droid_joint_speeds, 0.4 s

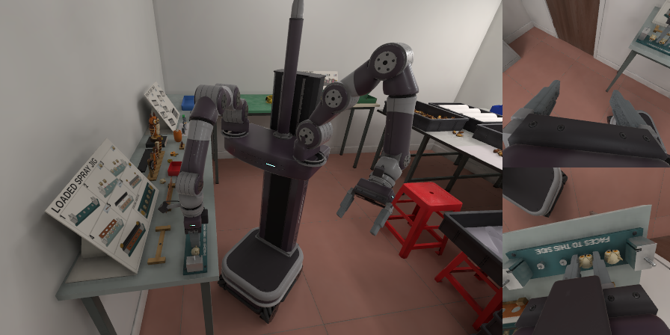R joints -24 56 12 73 1 38 -112, 507 16 33, 1 1 -100, 69 72 1, 26. L joints 82 25 8 135 77 50 6, 261 435 182, 73 -13 -67, -29 -95 -13, 94. Torso joints 705. Base. Camera 867 476 650, -71 -49 -51, -59 81 4

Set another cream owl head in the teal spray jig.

[0.00, 0.01, 0.00, -0.01, 0.00, 0.00, -0.02, 0.56, 0.00, 0.00, 0.00, 0.00, 0.00, 0.00, 0.00, 0.00, 0.000, 0.000, 0.000, 0.000]
